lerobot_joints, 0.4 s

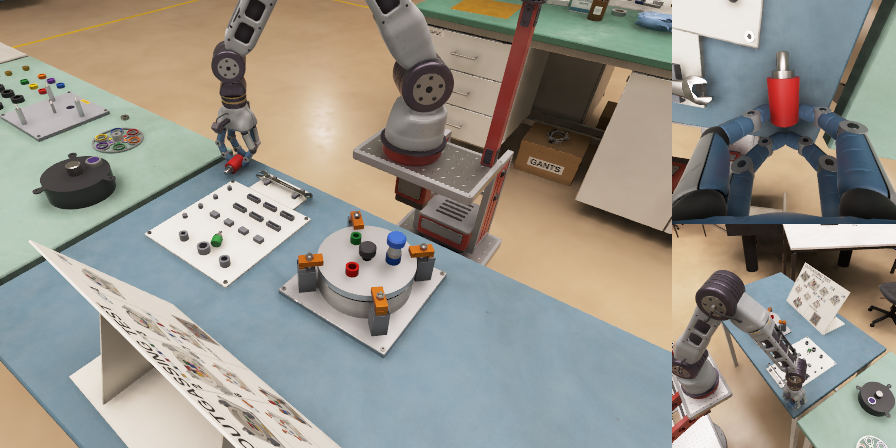R joints 46 28 122 -1 31 31, 589 -331 21, -1 0 -100, 24 -97 0, 26, tips 19 -20 146, 18 22 146, -18 6 146, -18 -4 145. Torso joints 421. Base. Camera 1277 475 665, -62 -45 -64, -60 80 2
{"j1.pos": 46.3, "j2.pos": 27.8, "j3.pos": 122.1, "j4.pos": -1.1, "j5.pos": 30.5, "j6.pos": 30.7, "grip.pos": 20, "thumb_x.pos": 18.6, "thumb_y.pos": -20.0, "thumb_z.pos": 146.1, "index_x.pos": 18.4, "index_y.pos": 21.6, "index_z.pos": 145.8, "middle_x.pos": -18.4, "middle_y.pos": 6.2, "middle_z.pos": 145.6, "ring_x.pos": -18.4, "ring_y.pos": -3.8, "ring_z.pos": 145.5, "t1.pos": 420.9, "forward.pos": 0.0, "left.pos": 0.0, "turn_left.pos": 0.0}

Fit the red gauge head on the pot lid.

{"j1.pos": 44.5, "j2.pos": 25.2, "j3.pos": 121.6, "j4.pos": -2.9, "j5.pos": 34.5, "j6.pos": 36.0, "grip.pos": 9, "thumb_x.pos": 18.8, "thumb_y.pos": -1.7, "thumb_z.pos": 138.7, "index_x.pos": 18.4, "index_y.pos": -4.1, "index_z.pos": 135.7, "middle_x.pos": -18.4, "middle_y.pos": -17.6, "middle_z.pos": 132.0, "ring_x.pos": -18.4, "ring_y.pos": 20.3, "ring_z.pos": 131.0, "t1.pos": 421.0, "forward.pos": 0.0, "left.pos": 0.0, "turn_left.pos": 0.0}
